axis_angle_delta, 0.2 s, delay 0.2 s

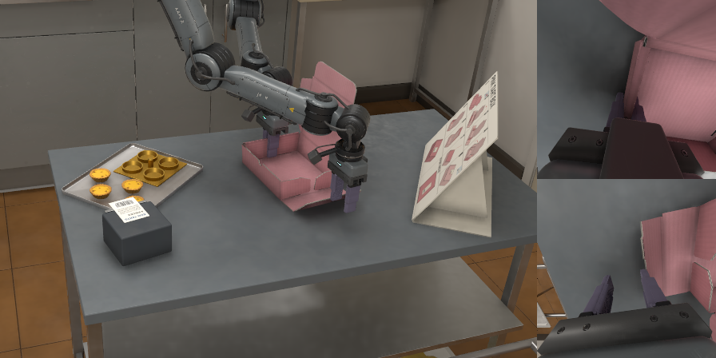R 546 -189 59, 1 0 -100, -84 54 -1, 49. L 249 -5 20, -1 0 -100, 84 -54 0, 13. Base. Camera 1051 -1632 1006, -38 77 -51, 88 47 6

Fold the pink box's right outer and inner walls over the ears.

right position: 1.8 -1.2 -2.9; rotation: 0.44 0.89 -0.15 0.7; gripper: 5.0
left position: 0.0 0.1 -0.4; rotation: 0.47 -0.77 -0.44 0.2; gripper: 0.0
base: 0.0 0.0 0.0
